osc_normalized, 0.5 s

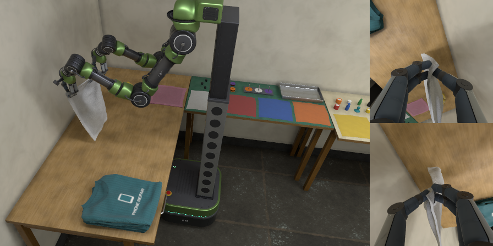R 595 31 1185, 14 -4 -99, -93 34 -14, 2, tips 0 -9 142, 12 9 144, -12 11 145. L 670 262 1185, 13 -4 -99, 88 -46 14, 0, tips 0 6 143, 12 -8 145, -12 -7 144. Base. Camera -77 1452 2113, 8 -75 -65, -99 -14 5

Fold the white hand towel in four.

[0.313, -0.173, -0.002, -0.005, -0.021, 0.044, 1.00, 0.000, 0.000, 0.000, 0.000, 0.000, 0.000, 0.000, 0.000, 0.000, 0.288, -0.163, -0.009, -0.006, -0.020, 0.025, 1.00, 0.000, 0.000, 0.000, 0.000, 0.000, 0.000, 0.000, 0.000, 0.000, 0.000, 0.000, 0.000]
